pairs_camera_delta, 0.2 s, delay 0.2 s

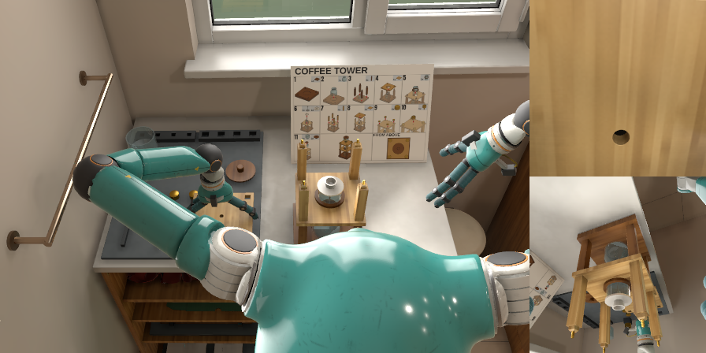R 384 -4 1124, -48 44 76, -35 70 -62, 126, tips 0 -75 146, 12 74 147, -12 74 147. L -119 115 1411, 8 67 73, 100 -3 -7, 126, tips 0 93 133, 12 -92 135, -12 -91 135. Base. Camera 1971, -4 -68 -74

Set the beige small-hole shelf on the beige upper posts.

R: position x=+0 y=+0 z=+0 | L: position x=+13 y=-37 z=-38 rotation rx=-1.3 ry=+1.4 rz=-0.5 thumb thumb_x=+0 thumb_y=-27 thumb_z=+12 index index_x=+0 index_y=+19 index_z=+9 middle middle_x=+0 middle_y=+21 middle_z=+10 | base forward=+0 left=+0 turn_left=+0.0
